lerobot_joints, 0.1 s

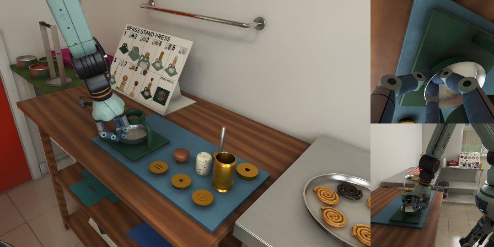R joints -16 32 115 -40 18 76, 468 99 850, 24 -10 -97, 89 -38 26, 0, tips 0 -10 146, 5 4 146, -5 4 146. Torso joints 278. Base. Camera -71 -401 1312, 77 40 -50, 48 -88 4
{"j1.pos": -16.0, "j2.pos": 32.1, "j3.pos": 114.7, "j4.pos": -39.9, "j5.pos": 18.0, "j6.pos": 76.3, "grip.pos": 0, "thumb_x.pos": 0.0, "thumb_y.pos": -9.6, "thumb_z.pos": 145.6, "index_x.pos": 5.1, "index_y.pos": 3.5, "index_z.pos": 145.8, "middle_x.pos": -5.2, "middle_y.pos": 3.5, "middle_z.pos": 145.7, "t1.pos": 277.6, "forward.pos": 0.0, "left.pos": 0.0, "turn_left.pos": 0.0}

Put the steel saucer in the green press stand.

{"j1.pos": -15.7, "j2.pos": 32.7, "j3.pos": 114.0, "j4.pos": -39.5, "j5.pos": 18.1, "j6.pos": 75.6, "grip.pos": 13, "thumb_x.pos": 0.0, "thumb_y.pos": 9.8, "thumb_z.pos": 134.0, "index_x.pos": -18.0, "index_y.pos": -10.2, "index_z.pos": 125.7, "middle_x.pos": 17.8, "middle_y.pos": -10.2, "middle_z.pos": 125.7, "t1.pos": 277.6, "forward.pos": -0.1, "left.pos": 0.2, "turn_left.pos": 0.0}
